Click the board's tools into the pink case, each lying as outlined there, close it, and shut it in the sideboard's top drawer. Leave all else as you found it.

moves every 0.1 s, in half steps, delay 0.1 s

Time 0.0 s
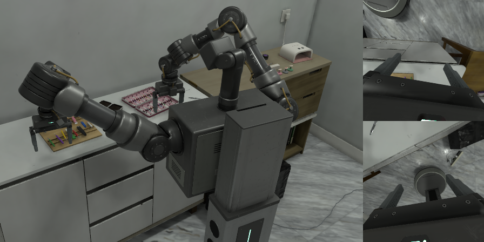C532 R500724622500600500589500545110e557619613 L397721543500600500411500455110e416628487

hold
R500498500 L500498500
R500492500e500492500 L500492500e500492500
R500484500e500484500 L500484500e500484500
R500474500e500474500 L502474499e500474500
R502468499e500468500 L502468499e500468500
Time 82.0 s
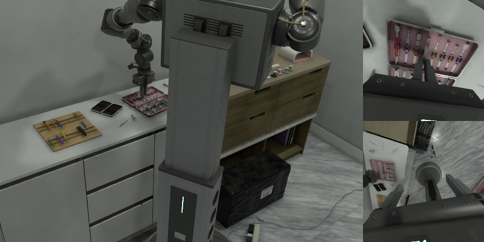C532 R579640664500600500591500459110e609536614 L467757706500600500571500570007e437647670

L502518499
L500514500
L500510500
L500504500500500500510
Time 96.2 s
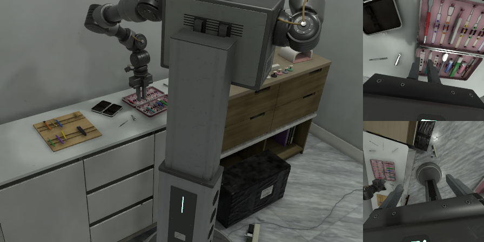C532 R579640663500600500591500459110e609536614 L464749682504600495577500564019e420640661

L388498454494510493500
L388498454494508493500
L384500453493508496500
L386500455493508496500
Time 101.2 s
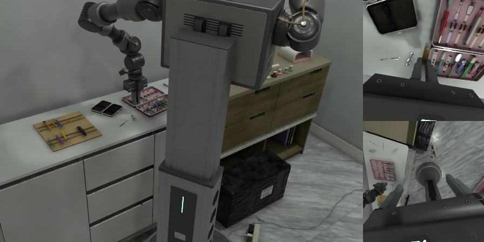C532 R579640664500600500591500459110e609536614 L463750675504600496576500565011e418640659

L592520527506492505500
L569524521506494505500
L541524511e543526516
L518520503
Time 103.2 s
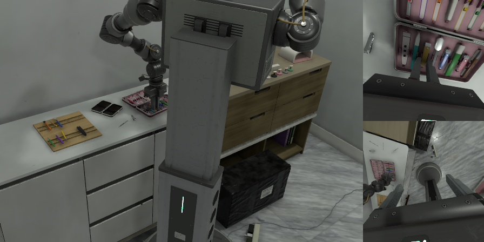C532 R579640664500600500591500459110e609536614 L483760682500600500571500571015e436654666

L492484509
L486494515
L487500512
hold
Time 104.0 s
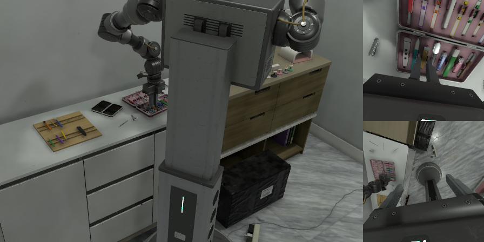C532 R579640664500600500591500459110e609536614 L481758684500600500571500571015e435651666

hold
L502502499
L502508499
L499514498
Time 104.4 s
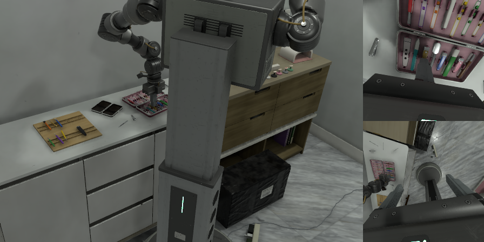C532 R579640664500600500591500459110e609536614 L481758684500600500571500571000e435651666

L499518498
L500520500
hold
L500520500
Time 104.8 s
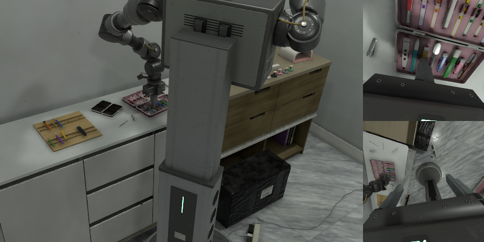C532 R580640663500600500591500459110e609536614 L481759684500600500571500571000e435652666

hold
hold
L500508500
L495494497
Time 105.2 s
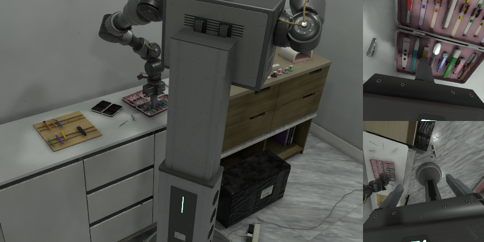C532 R580640663500600500591500459110e609536614 L481759684500600500571500571000e435652666

L478472484
L457454467500502500522
L434450447500504500500
L419460432500506500500
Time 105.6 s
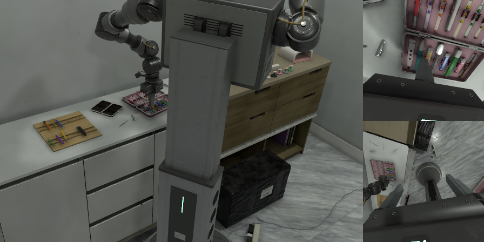C532 R580640664500600500591500459110e609536614 L477755682500600500571500570000e430649664

L412474428500506500500
L410484429
L408492430500504500500
L410496429499506498500
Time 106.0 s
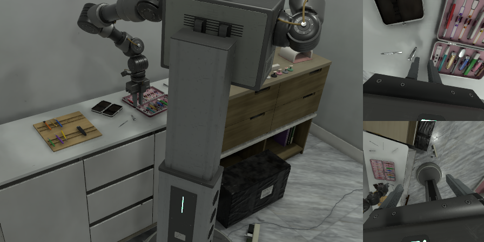C532 R579640663500600500591500459110e609536614 L460749667500600500573500568022e415638656

L409500425499506498500
L409500425500506500500
L409500427500506500500
L407498428500506500500
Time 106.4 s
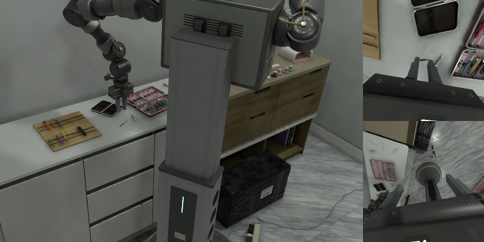C532 R579640663500600500591500459110e609536614 L443748653500600500576500565022e405628647

L407500428500504500500
L408502430500504500500
L407504428500506500500
L410506429500506500500
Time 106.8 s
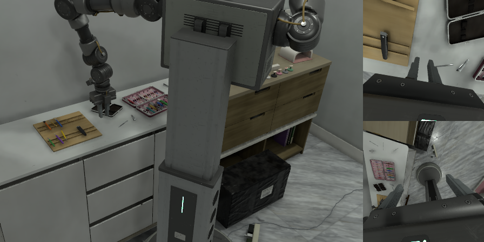C532 R579640664500600500591500459110e609536614 L424749638500600500578500562022e400620641

L417510431500504500500
L428514440500504500500
L450518459
L475520478
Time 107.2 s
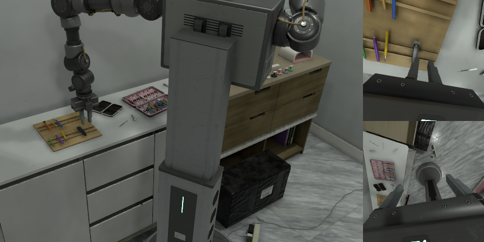C532 R579640663500600500591500459110e609536614 L407750625500600500580500559022e398619638

L491514492
hold
hold
hold
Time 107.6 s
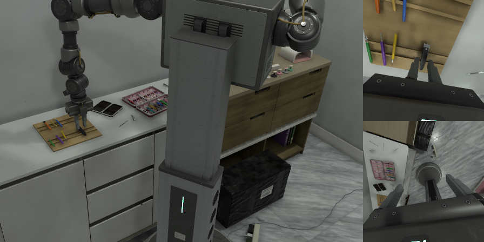C532 R579640664500600500591500459110e609536614 L404753622500600500581500559022e398622637

L500508500
L500518500
L500520500
L500516500
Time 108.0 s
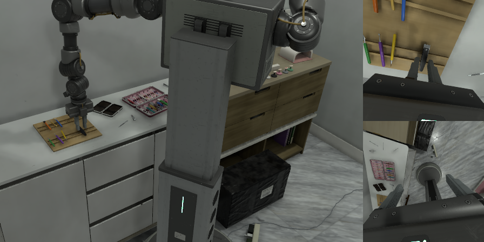C532 R579640663500600500591500459110e609536614 L404755622500600500581500559022e398624637

L500510500
hold
hold
L499500498500500500478
hold
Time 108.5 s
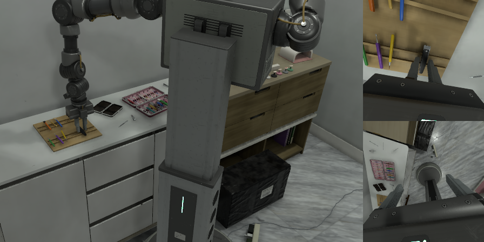C532 R579640664500600500591500459110e609536614 L404757622500600500581500559022e399626636

hold
hold
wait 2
L500498500
L502488499
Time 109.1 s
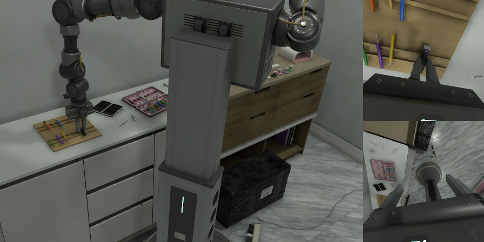C532 R579640664500600500591500459110e609536614 L403757622500600500581500559014e399626636

L506476505
L525470520500498500500
L549470539500496500500
L574476557500496500500
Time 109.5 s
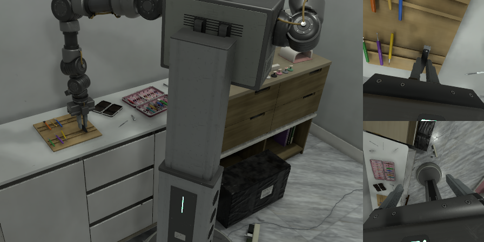C532 R579640663500600500591500459110e609536614 L406753624500600500580500560014e398623637

L585484566500496500500
L590492569500494500500
L592494570499494498500
L592498570499494498500e521526527
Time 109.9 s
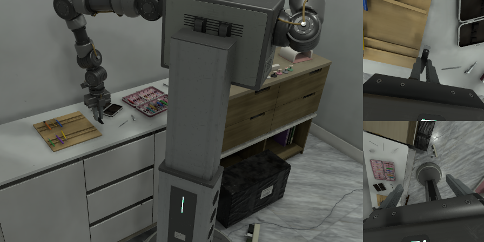C532 R580640664500600500591500459110e609536614 L423750638500600500578500563014e399621640

L592498570500494500500
L590500569501494502500
L590500569500494500500
L590500571500494500500
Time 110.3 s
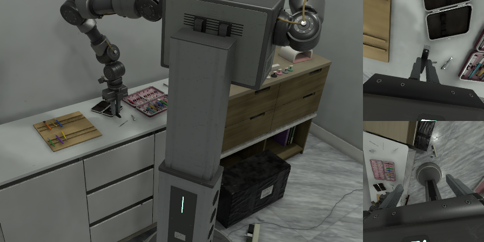C532 R579640664500600500591500459110e609536614 L441750652500600500575500566014e404627646

L590502571500494500500
L590506571500494500500
L590510569500494500500
L582514563
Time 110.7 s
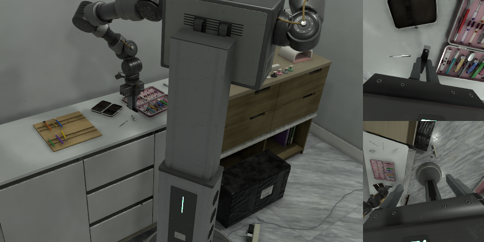C532 R579640664500600500591500459110e609536614 L459751666500600500572500569014e412637653

L573520555500496500500e563542542
L548522536
L527522519
hold
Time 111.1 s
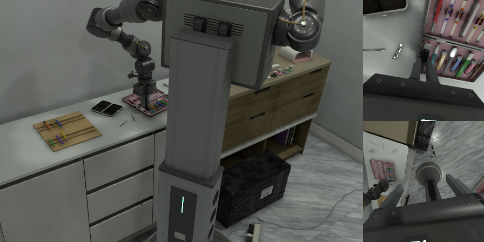C532 R580640664500600500591500459110e609536614 L471754676500600500571500571014e424645661

hold
hold
L500500500
hold
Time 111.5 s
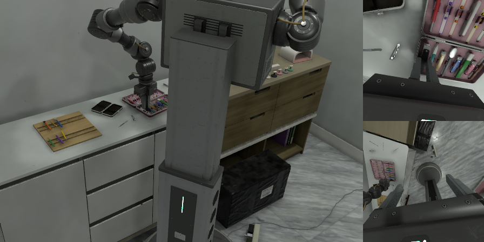C532 R579640663500600500591500459110e609536614 L472756676500600500571500571014e425647661

L502504499
L502510499
L499514498
L500514500
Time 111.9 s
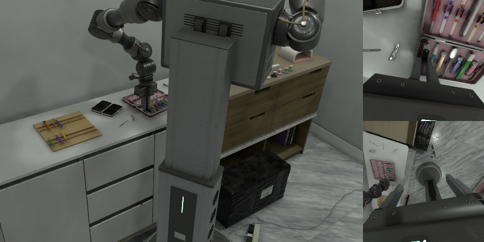C532 R579640664500600500591500459110e609536614 L472757676500600500571500570014e426647661

L500512500
L500512500
L500514500
L500514500
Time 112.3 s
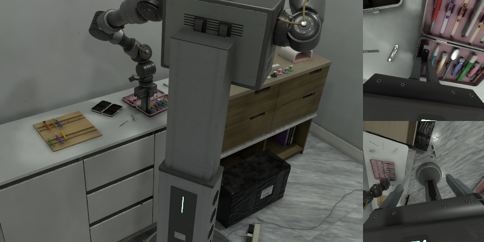C532 R580640663500600500591500459110e609536614 L472759676500600500571500571014e427648661

L500514500
hold
L500508500500498500510
L500506500500498500504
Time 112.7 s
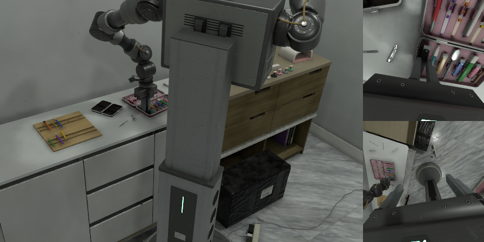C532 R580640663500600500591500459110e609536614 L472759676500600500571500571014e427649661

L500504500
hold
L500504500497500503500
L500502500491500511500
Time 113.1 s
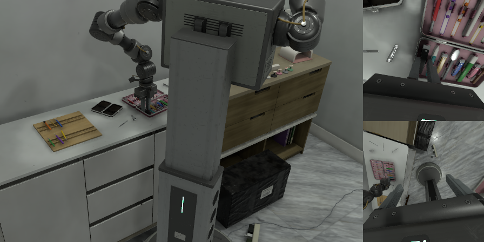C532 R579640663500600500591500459110e609536614 L472759676500600500570500571018e427649661

L501502502484500517500
L501500502482500518500
L502494501
L503488503503500497500
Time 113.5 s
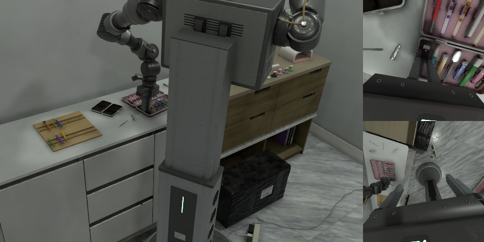C532 R580640664500600500591500459110e609536614 L472759676490599490570515570018e434651665

L502486501513500488500
L500492492518500482500
L501498489514500485500
L500500494508500491500
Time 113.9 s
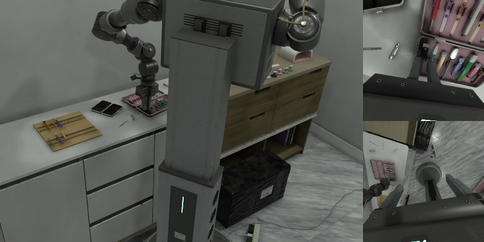C532 R579640664500600500591500459110e609536614 L472758676498600498570503571018e429649663

hold
hold
L500500500500500500482
hold
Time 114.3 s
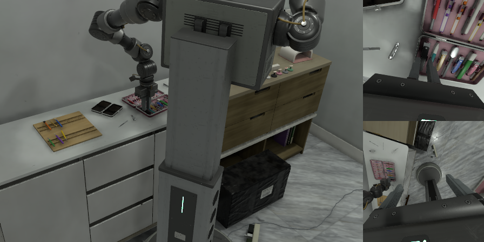C532 R580640664500600500591500459110e609536614 L473758675500600500570500571018e426648661

hold
hold
hold
hold
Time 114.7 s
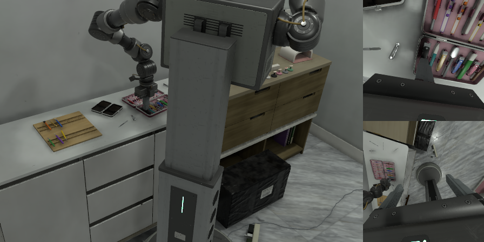C532 R579640663500600500591500459110e609536614 L472757675500600500570500571000e426648661

L502502499
L500510500
L499516498
L499520498
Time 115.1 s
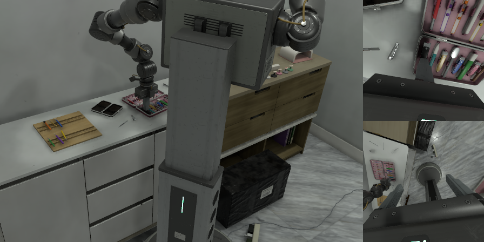C532 R579640664500600500591500459110e609536614 L472759675500600500570500571000e427649661

L502520499
hold
hold
hold
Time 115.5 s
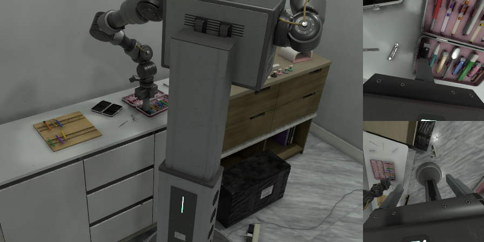C532 R580640663500600500591500459110e609536614 L472759675499600501570500571000e427649661

hold
L499508498
L497494497
L476476489
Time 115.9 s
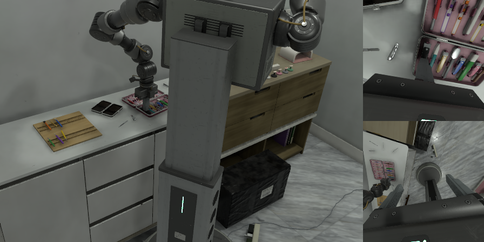C532 R580640663500600500591500459110e609536614 L472759675500600500570500571000e427649661

L450458480500500500513
L423456467
L408464457
L396478454
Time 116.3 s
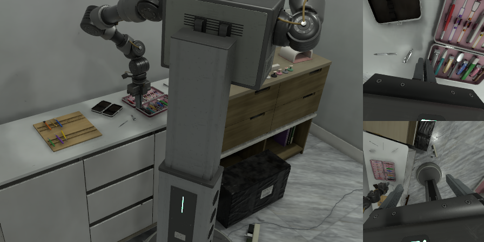C532 R580640664500600500591500459110e609536614 L461752671499600500570500571012e419642658

L393486455
L393494457
L393498455
L394500453
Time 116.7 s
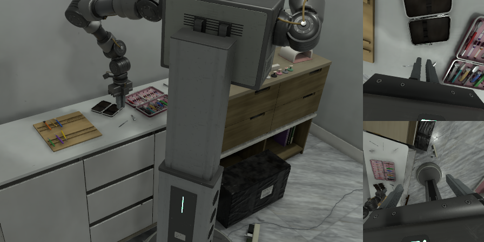C532 R579640664500600500591500459110e609536614 L440750661500600500571501571013e407630649

L396498452
L394498453500498500500
L395500456
L393500455
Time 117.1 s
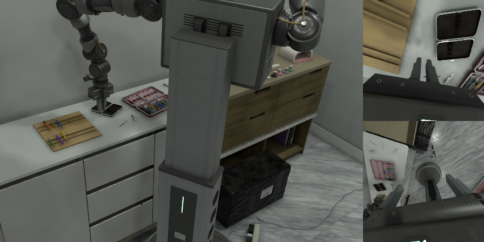C532 R579640663500600500591500459110e609536614 L419749652500600500570501571013e401621644

L394500454
L394500454
L393500455
L394502454
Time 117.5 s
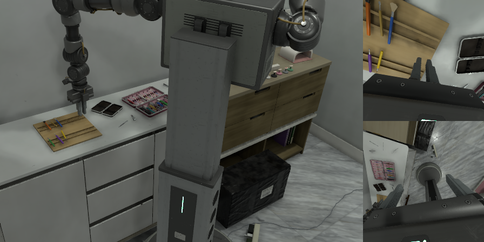C532 R579640664500600500591500459110e609536614 L398750643500600500570501571013e399617640

L396506454
L404512458502498499500
L416516465
L442520474500500500500
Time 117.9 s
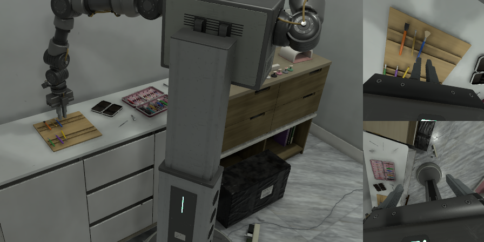C532 R579640664500600500591500459110e609536614 L378751634500600500569500572013e398620637

L471520486
L490512495
L498504499
hold
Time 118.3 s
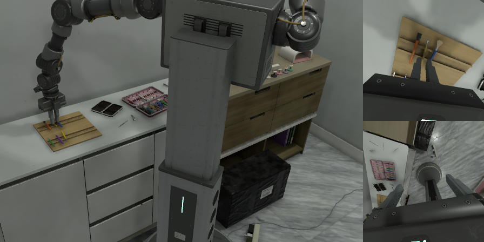C532 R579640664500600500591500459110e609536614 L372754631500600500570500572013e398627635

hold
hold
L499508498
L499516496
L499520496
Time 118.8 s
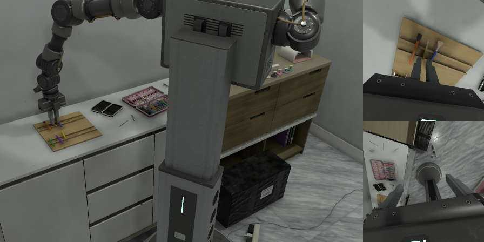C532 R579640664500600500591500459110e609536614 L372755631500600500570500572013e398627634

L499516498
L500510500
hold
hold
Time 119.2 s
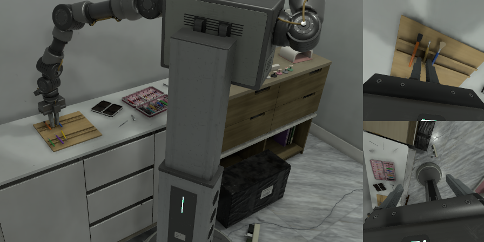C532 R579640664500600500591500459110e609536614 L371758631500600500570500572013e399631633

L500500500500500500487
hold
hold
hold
L499496498
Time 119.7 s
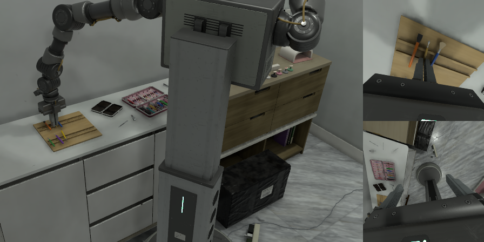C532 R579640664500600500591500459110e609536614 L371758631500600500570500572004e399631633

L500486500
L506474505
L528468523
L554468542
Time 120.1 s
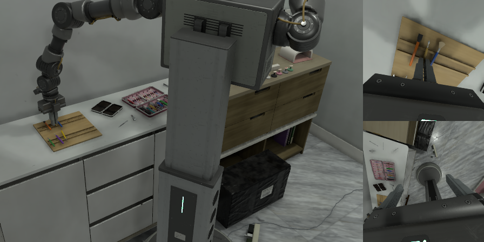C532 R579640664500600500591500459110e609536614 L372756631500600500570500572004e399629634

L579472562
L590480571
L595488574
L593494574500502500500
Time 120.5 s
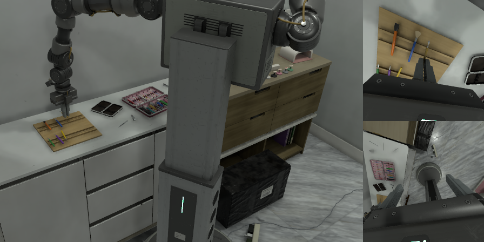C532 R579640664500600500591500459110e609536614 L385751642500600500570500572004e398619639

L593496574
L593498574
L596500576
L596500576e521528529
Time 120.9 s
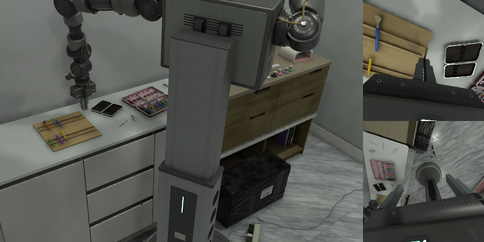C532 R579640663500600500591500459110e609536614 L404750657500600500570500571004e400619642

L595500574
L596500576
L593500572
L594500576
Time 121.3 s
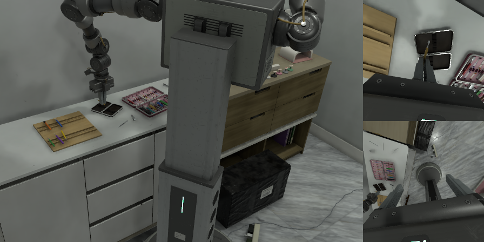C532 R579640664500600500591500459110e609536614 L422750672500600500570500571004e405625648

L593500574
L593500574
L596500576
L596500576
